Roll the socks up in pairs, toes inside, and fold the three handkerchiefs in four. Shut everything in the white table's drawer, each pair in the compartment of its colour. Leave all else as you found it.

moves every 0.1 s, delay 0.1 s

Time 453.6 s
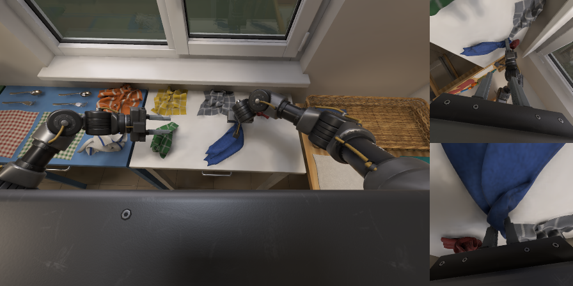C564 R526683371501591541400500503016e581607313 L456638337589541521516430570038e368611267 E500564

hold
R500502501500500500497
hold
R501502500500500500497
R501501500
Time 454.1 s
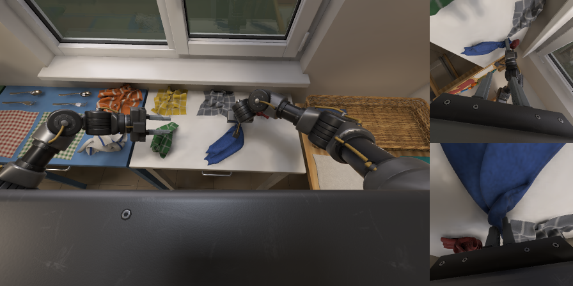C564 R526683371501591541400500503007e581607313 L456638337589541521516430570038e368611267 E500564

hold
R500501500500500500504
hold
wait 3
R500498500 L500500500504502501500
R500494499501499500500 L500500500509504502500
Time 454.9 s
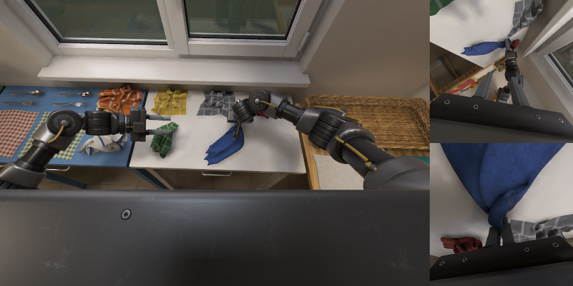C564 R526683371501591541400500503006e581607312 L456638337589541521516430570038e368611267 E500564

R500489498502498500500 L500500501513505503500
R499485498502498500500 L500500500515507504500
R499483497502498500500 L500500500516508504500
R499483497502498500500 L500499501516507504500
R499483496502498500500 L500500501516507504500
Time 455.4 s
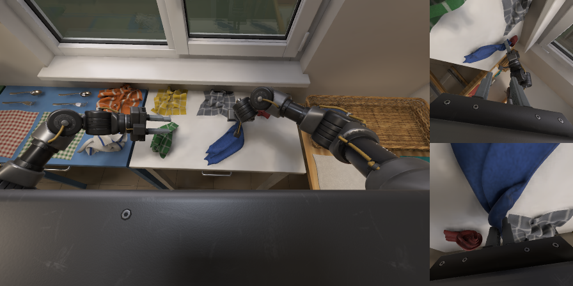C564 R525677370500590543400500500006e584606312 L456638337589541521527417549038e367610267 E500564

R498481496502498500500 L500500500516507504503
R498480496502498500500 L500500500516507504500
R497480495503497500500e503495503 L500500500516508504500
R497479494504495500500 L500500501516508504500
R496477494506494501500 L501500501516508504500
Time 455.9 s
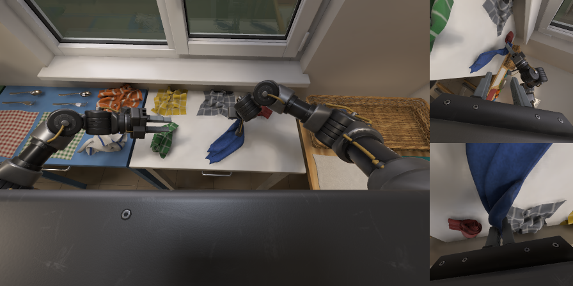C564 R524667368498588547400500495006e586605313 L456638337589541521538409518041e366608268 E500564

R495475494507493501500 L501499501516508504500
R494474493507493501500 L501499501516508504500
R493473492506493501500 L501500501516508504503
R492472492506493501500e507488508 L501501501516508504500
R492471493507493501500e508477514 L501500501516508504500
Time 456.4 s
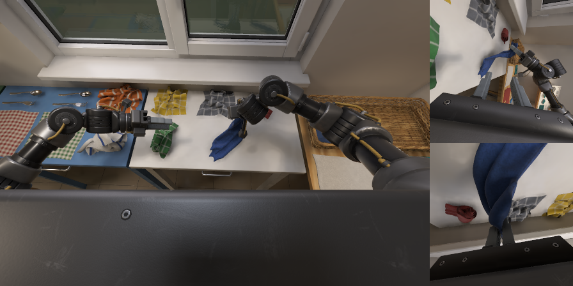C564 R521653364490582557401499483006e590603313 L457638338589542520545412485041e365607269 E500564

R492471492507492501500e508471517 L501500501516508504500
R493472492506492501500e507472515 L502500501516507504500
R493472493506493502500e507473513 L502500501516507504500
R492471494506492502500e509474511 L502500501516508504500
R492471494506491503500e512476507 L502500501516508504500
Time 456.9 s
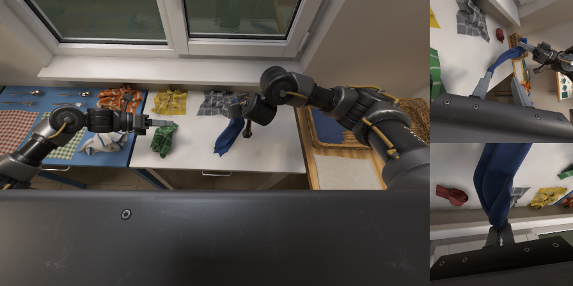C564 R517638360480574565405500470006e594590320 L458638338588542520546425453044e365606271 E500564

R493471494506491503500e515484503 L502499502516508503500
R493471494506491504500e516490498 L502499502516508503500
R493470495507491504500 L502500501516508504500
R492470495507491504500 L503501501516508504500
R492469495507491503500 L503500501516508503500
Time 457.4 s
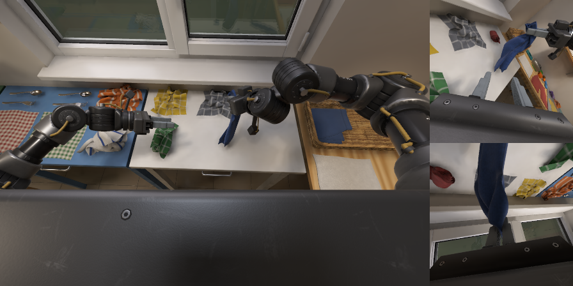C564 R514624357466565568410499457006e601581321 L459638339589542519542443429044e365605273 E500564

R492470496507490503500 L503499501515508503500
R492470497506491504500 L503500501516509504500
R492470497506491504500 L504500502516509504500
R492469497506491504500 L505500502516508503500
R491470497505492504500 L505500501516508503500
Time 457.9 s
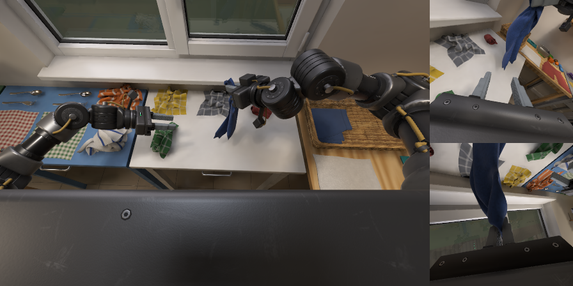C564 R510608355452555568418500442006e607579319 L460638340589543518532470410044e365604275 E500564

R491470497505492505500 L506500501516508503500
R491471498504492504500 L506499501515508503500
R493476499503494503500 L506500501512507502500
R495483499503496502500 L504500501509505501500
R497492499502497502500 L502500500504502501500
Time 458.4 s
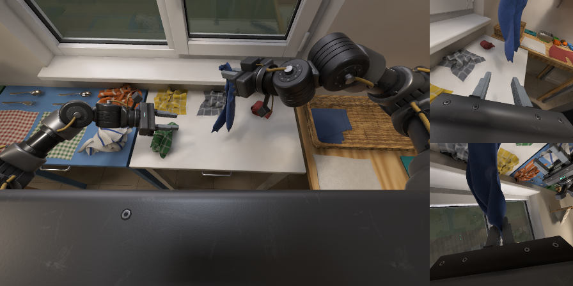C564 R505591354438544565428500431006e610576318 L463638341589542516518501402044e366604278 E500564

R499497499
R500499500500500500500
L500500500
R500501500
hold
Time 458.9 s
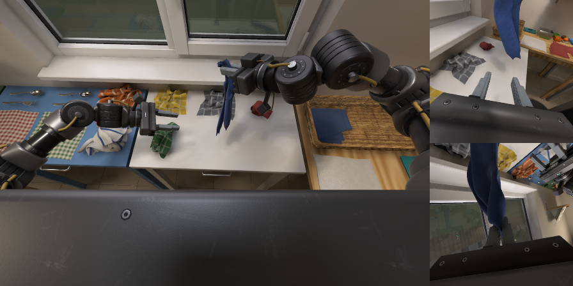C564 R504589354436542564429500429006e611576318 L464638341589543516516505401044e367604278 E500564

hold
hold
hold
hold
hold
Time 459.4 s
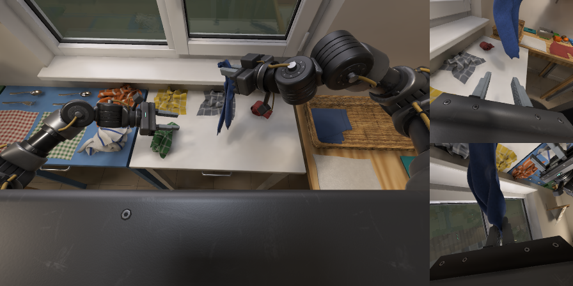C564 R504589354436542564429500429006e611576318 L464638341589543516516505401044e367604278 E500564

hold
hold
hold
hold
hold
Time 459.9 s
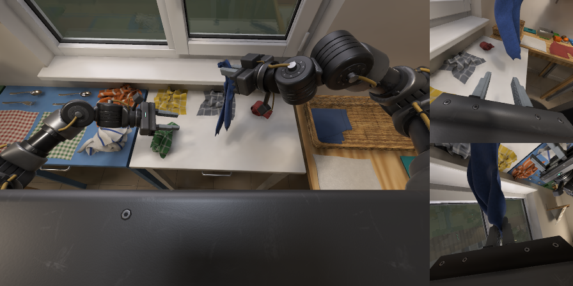C564 R504589354436542564429500429006e611576318 L464638341589543516516505401044e367604278 E500564

hold
hold
hold
hold
hold
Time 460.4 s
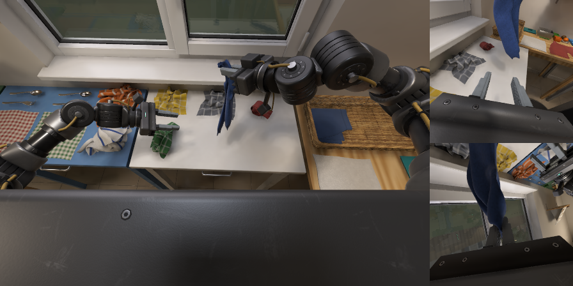C564 R504589354436542564429500429006e611576318 L464638341589543516516505401044e367604278 E500564

hold
R500499502503502502500
R500498503506504504500
R500496504509507507500
R500496505511508508500e490571462
R502496506512509508500e477588447
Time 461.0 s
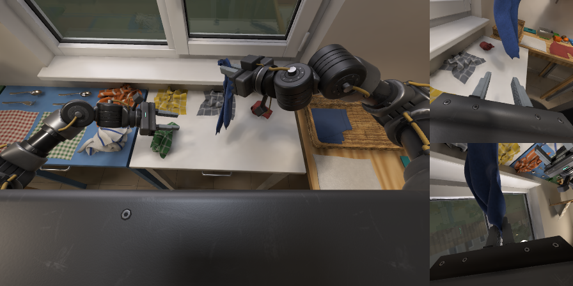C564 R504589355438534570426501433006e610587313 L464638341589543516516505401044e367604278 E500564

R503496506511510507500e458595435
R504496506511510507500e437593424
R506497508512511508500e423579420
R508498508513512509500
R508498508512513508500
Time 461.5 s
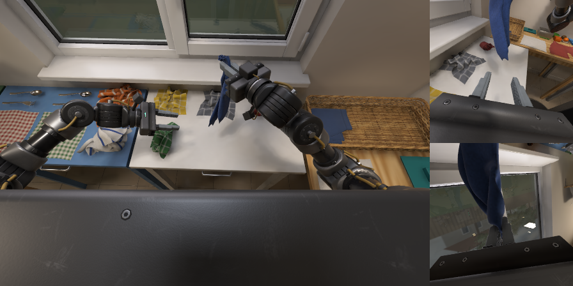C564 R504587358445514582417502444006e587629282 L464638341589543516516505401044e367604278 E500564

R507498507510511507500
R505499504508508506500
R502499502505505503500
R501499501
hold
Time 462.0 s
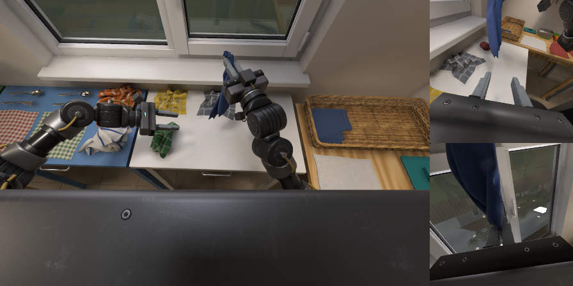C564 R507587361459493591409500459006e566639263 L464638341589543516516505401044e367604278 E500564

hold
hold
hold
hold
hold
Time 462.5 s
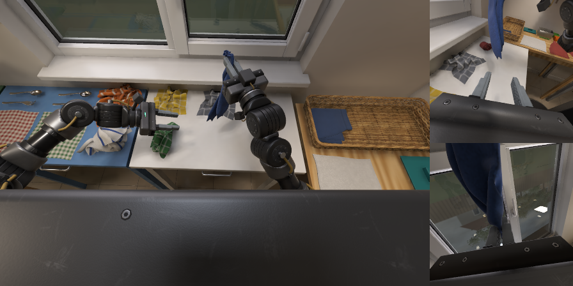C564 R507586361460492591408500460006e565639263 L464638341589543516516505401044e367604278 E500564

hold
hold
hold
hold
hold
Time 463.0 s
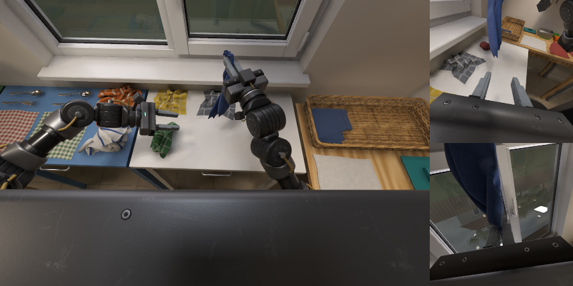C564 R507586361460492591408500460006e565639263 L464638341589543516516505401044e367604278 E500564

hold
hold
hold
hold
hold
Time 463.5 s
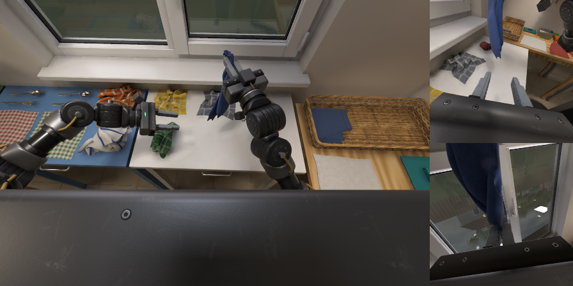C564 R507586361460492591408500460006e565639263 L464638341589543516516505401044e367604278 E500564

hold
hold
R500500499502501497500
R499500498504502493500
R498500498505503489500
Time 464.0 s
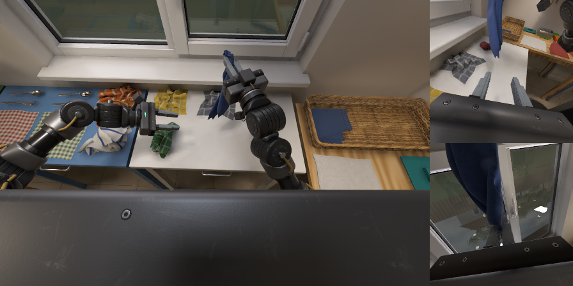C564 R507586361460492591408502460006e565639262 L464638341589543516516505401044e367604278 E500564

R497500497506503486500
R497500497506503485500
R497500497506503485500
R497500497506503485500
R497500497506503485500
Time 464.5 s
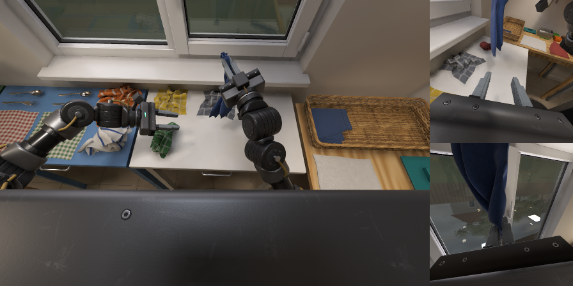C564 R506586360463492592410529466006e560640260 L464638341589543516516505401044e367604278 E500564

R497500497506503485500
R497500497506502485500
R498500497506502485500
R498500498506503486500
R498500498505502489500
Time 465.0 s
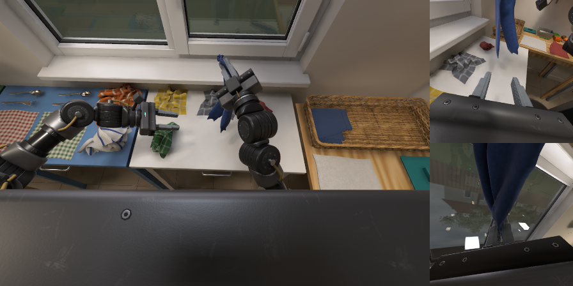C564 R504586358465491593421556475006e555640257 L464638341589543516516505401044e367604278 E500564

R498500498503501492500
hold
hold
hold
R500499500
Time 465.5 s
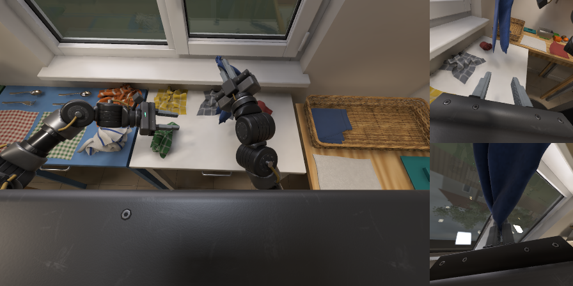C564 R503587358466491593428566480006e553640255 L464638341589543516516505401044e367604278 E500564

hold
hold
hold
hold
hold
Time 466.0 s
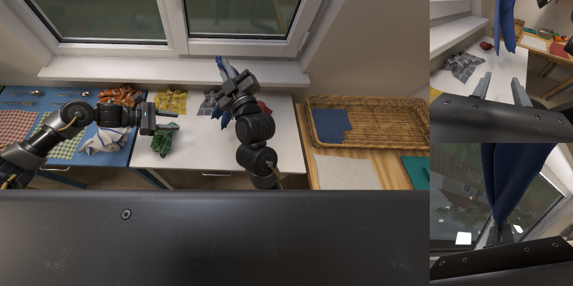C564 R503586358466491593428566480006e553640256 L464638341589543516516505401044e367604278 E500564

hold
hold
hold
hold
hold
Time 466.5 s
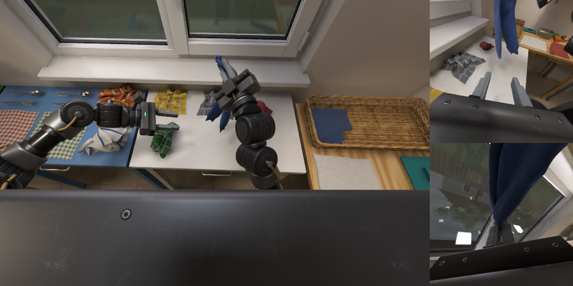C564 R503586358466491593428566480006e553640256 L464638341589543516516505401044e367604278 E500564

hold
hold
hold
hold
hold
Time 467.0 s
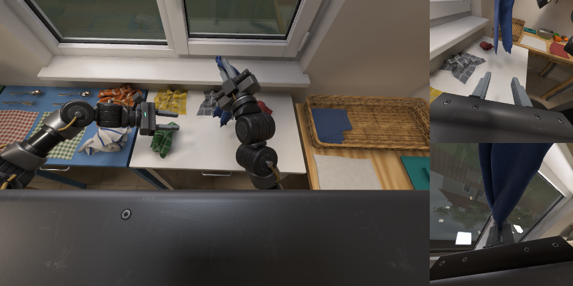C564 R503586358466491593428566480006e553640256 L464638341589543516516505401044e367604278 E500564

hold
hold
hold
hold
hold
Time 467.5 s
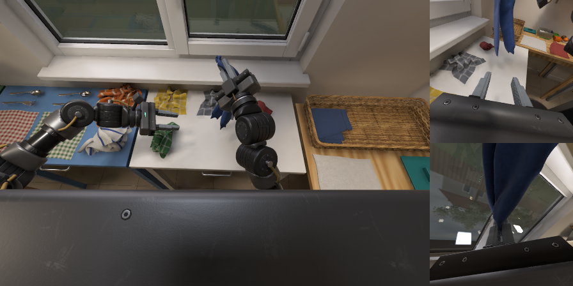C564 R503586358466491593428566480006e553640256 L464638341589543516516505401044e367604278 E500564

hold
hold
hold
hold
hold
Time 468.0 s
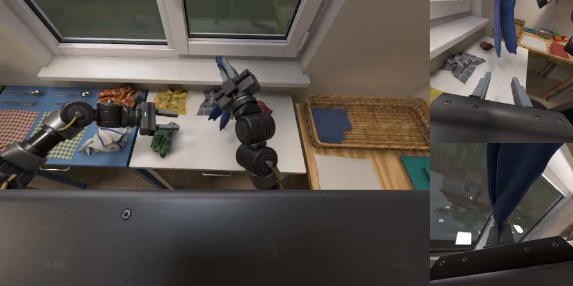C564 R503586358466491593428566480006e553640256 L464638341589543516516505401044e367604278 E500564

hold
hold
hold
hold
hold
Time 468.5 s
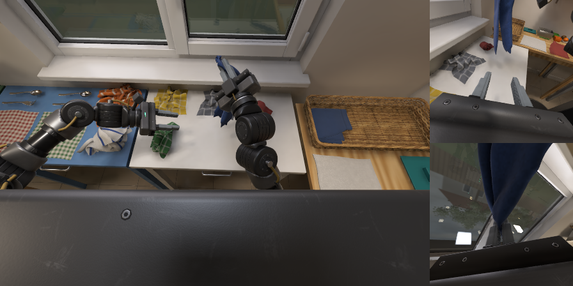C564 R503586358466491593428566480006e553640256 L464638341589543516516505401044e367604278 E500564

hold
hold
hold
hold
hold
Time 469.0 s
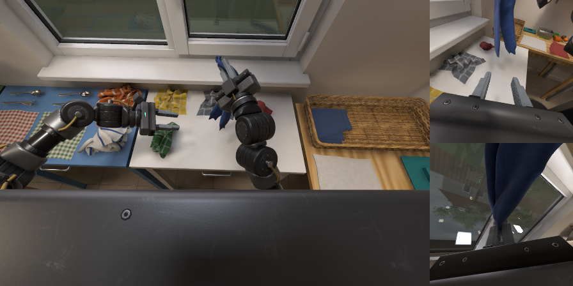C564 R503586358466491593428566480006e553640256 L464638341589543516516505401044e367604278 E500564

hold
hold
hold
hold
hold
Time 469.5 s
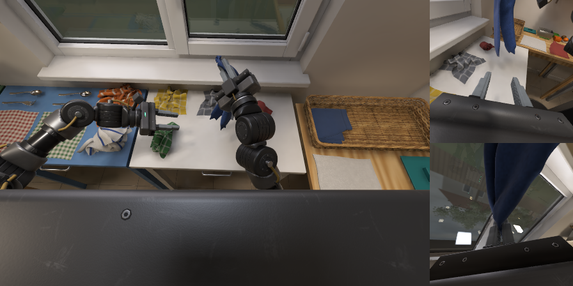C564 R503586358466491593428566480006e553640256 L464638341589543516516505401044e367604278 E500564

hold
hold
hold
hold
hold
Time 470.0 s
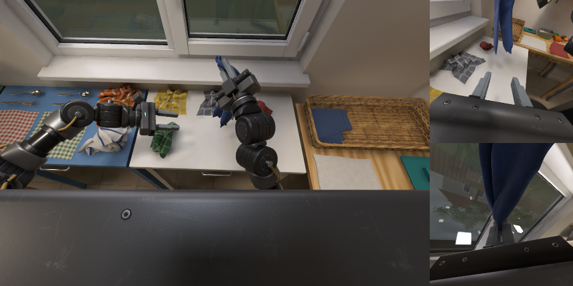C564 R503586358466491593428566480006e553640256 L464638341589543516516505401044e367604278 E500564

hold
hold
hold
hold
hold
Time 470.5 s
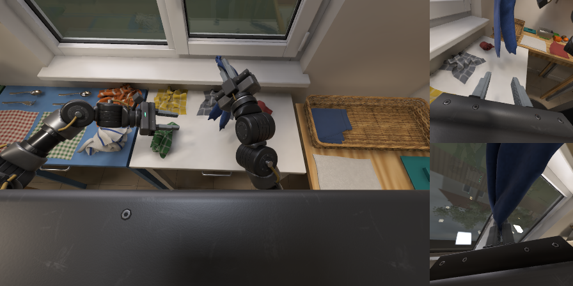C564 R503586358466491593428566480006e553640256 L464638341589543516516505401044e367604278 E500564

hold
hold
hold
hold
hold
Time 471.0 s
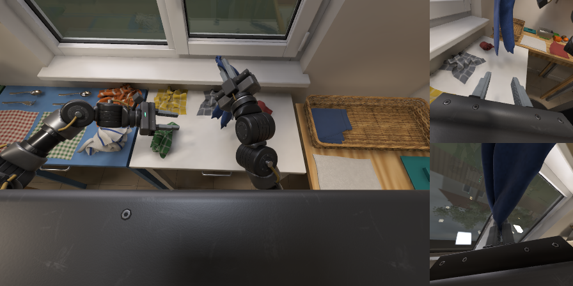C564 R503586358466491593428566480006e553640256 L464638341589543516516505401044e367604278 E500564

hold
hold
hold
hold
hold
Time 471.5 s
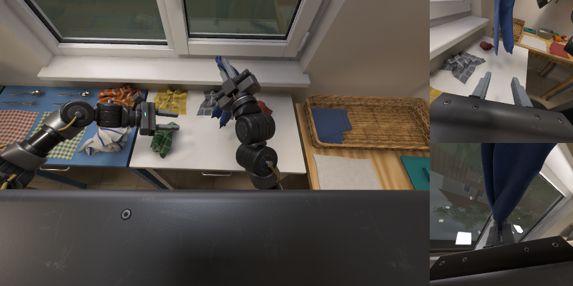C564 R503586358466491593428566480006e553640256 L464638341589543516516505401044e367604278 E500564

hold
hold
hold
hold
hold
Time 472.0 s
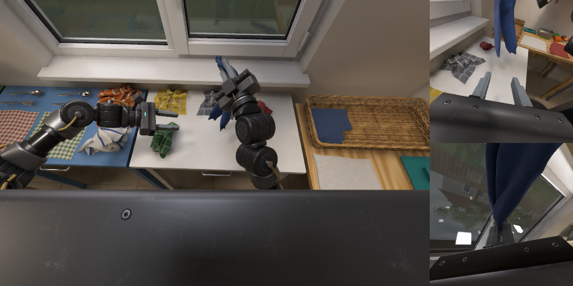C564 R503586358466491593428566480006e553640256 L464638341589543516516505401044e367604278 E500564

hold
hold
L507498499500498500508
L515496498500496500522
L523495497499494500500e512514497
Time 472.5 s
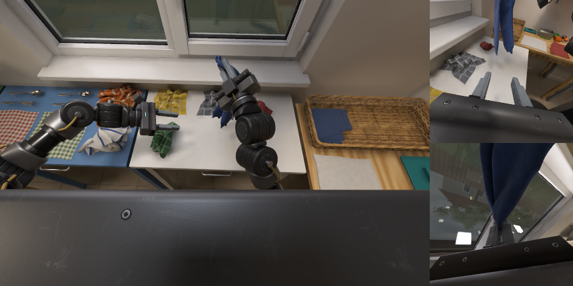C564 R503586358466491593428566480006e553640256 L465637341589543517517505402044e367604278 E500564

L527495497498492500533
L529496498498491500500
L530497499499491500519
L529498499499491500500
L529499500498491500507
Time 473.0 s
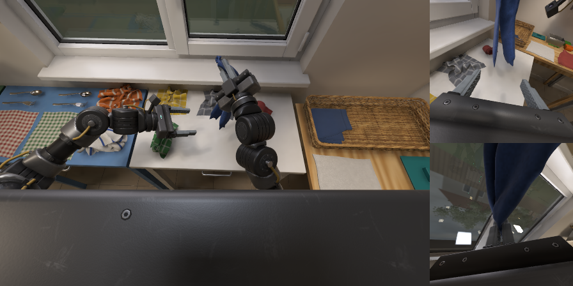C564 R503587358466491593428566480006e553640255 L479635340586543528530502405094e375613277 E500564

L529501503498491500500
L528503506499492500500
L526505510500494501500
L524507514500495501500
R500500500501500499500 L525509515
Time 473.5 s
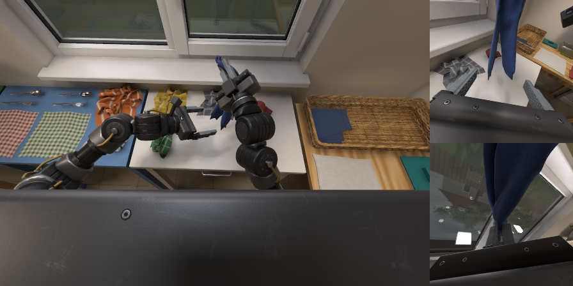C564 R503587358466491593428566480006e553640256 L494636342580544540544500410101e388621279 E500564

L524510513500498500500
L519508510
L512506506
L505503503
hold
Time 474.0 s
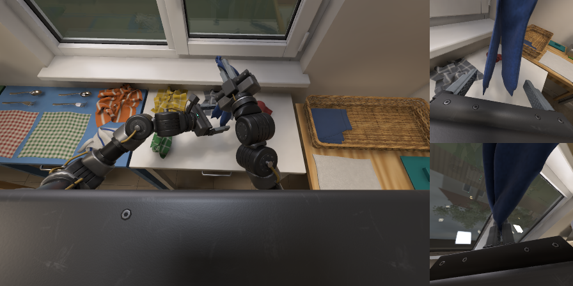C564 R503587358466491593428566480006e553640255 L505641348579545542547500412101e400625283 E500564

L500499500
hold
hold
hold
hold
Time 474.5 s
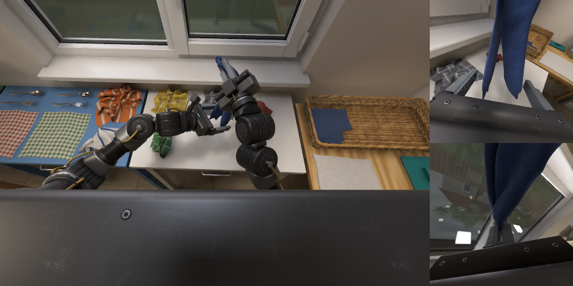C564 R503587358466491593428567480006e553640255 L505641348579545542547500412101e400625283 E500564

L500500500500500500497
hold
hold
hold
R500500500
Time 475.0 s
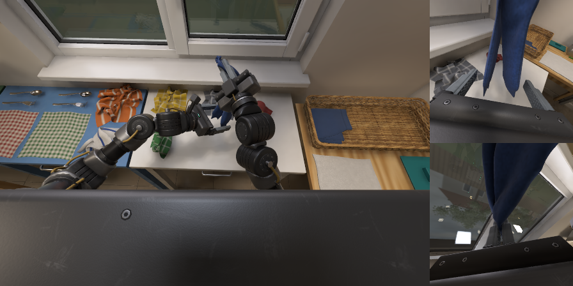C564 R503587358466491593428567480006e553640255 L505641348579545542547500412101e400625283 E500564

L500500500500500500497
hold
L500499500500500500497
hold
L500500500500500501497
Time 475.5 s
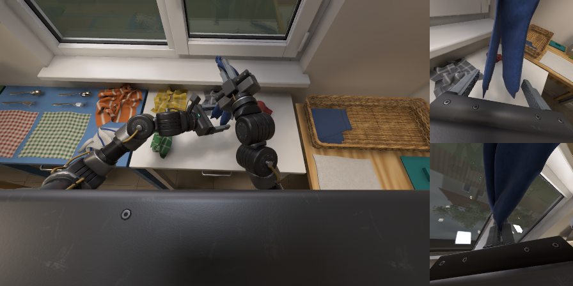C564 R503587358466491593428567480006e553640255 L505641348579545542547500412092e401625283 E500564

hold
L500500499500500500497
hold
L500500500500500500497
hold
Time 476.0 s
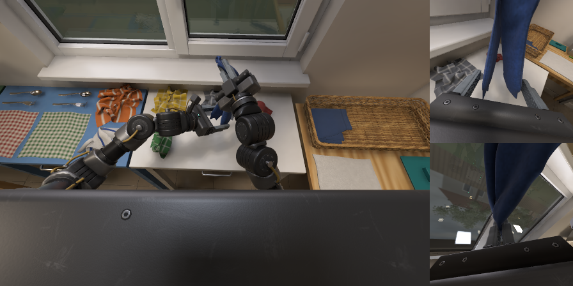C564 R503587358466491593428567480006e553640255 L505641348579545542547500412083e400625283 E500564

L500500500500500500497
hold
L500499500500500500497
hold
L500500500500500500497
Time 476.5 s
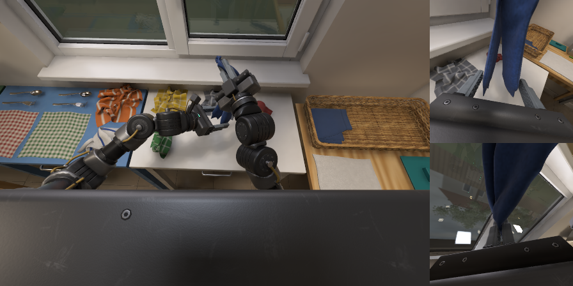C564 R503587358466491593428567480006e553640255 L505641348578545542547500412077e400625283 E500564

hold
L500500500500500500497
hold
L500500500500500500497
hold
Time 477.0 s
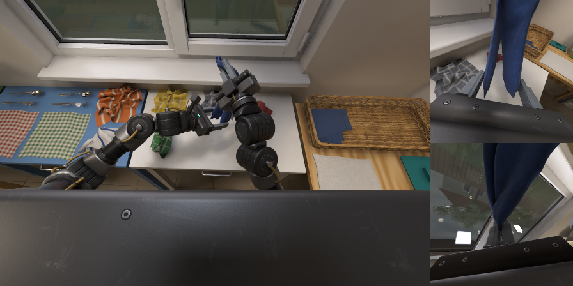C564 R503587358466491593428567480006e553640255 L505641348578545542547500412068e400625283 E500564

L501500499500500500497
hold
L500500500500500500497
hold
L500499500500500500497
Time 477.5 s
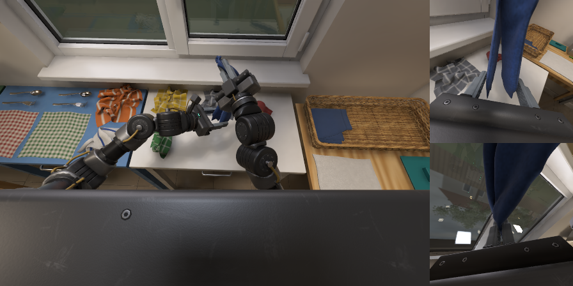C564 R503587358466491593428567480006e553640255 L505641348578545542547500412062e401625283 E500564

L500499500
L500500500500500500497
hold
L500500500500500500497
hold
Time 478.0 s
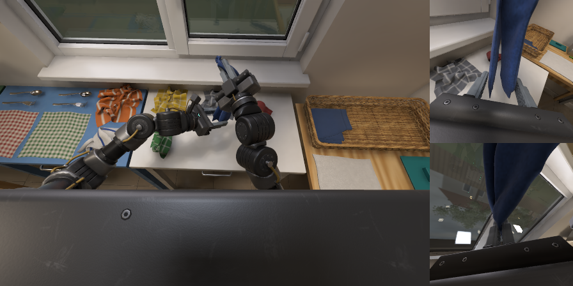C564 R503587358466491593428567480006e553640255 L505641348578545542547500412056e401625283 E500564

L500500500500500500497
hold
L500500500500500500497
hold
L500500499500500500497
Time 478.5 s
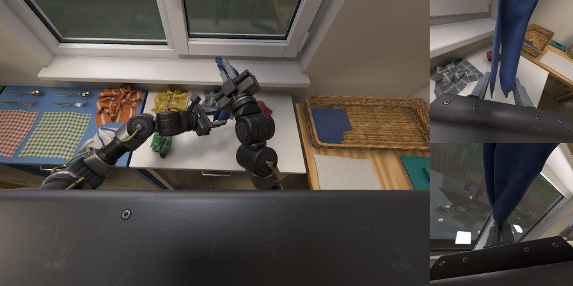C564 R503587358466491593428567480006e553640255 L505641348578545542547500412047e401625284 E500564

hold
L500500500500500500497
hold
L500499500500500500497
hold
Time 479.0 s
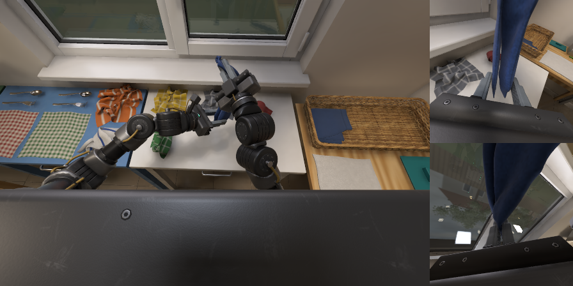C564 R503587358466491593428567480006e553640255 L505641348578545542547500412038e400625283 E500564

L500500500500500500497
hold
L500500500500500500497
hold
L500500500500500500497
